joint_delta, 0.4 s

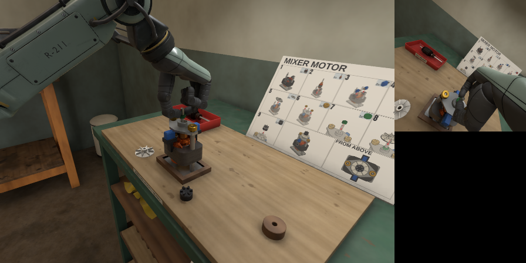R joints -7 15 107 8 -86 -11, 637 119 157, -1 0 -100, 93 36 0, 2, tips 22 40 129, 25 68 131, 8 54 78, -13 51 69. Torso joints 726. Camera 524 -346 350, 27 86 -43, 96 -29 2

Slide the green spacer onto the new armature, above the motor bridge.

R500494490500518498498t501504498i501496498m500500500r500500500
